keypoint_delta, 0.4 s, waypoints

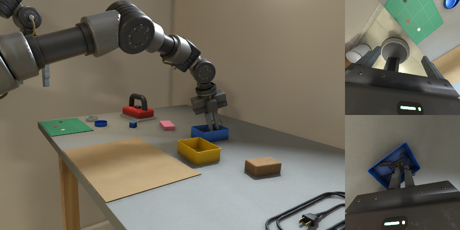R 151 257 929, 26 94 19, 95 -29 12, 11. L -480 120 953, 0 100 0, 93 0 -37, 110. Camera 1153, 1 23 97, 100 -3 0

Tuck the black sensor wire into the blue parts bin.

R470412479452509478504506487 L499500500501499499501499499
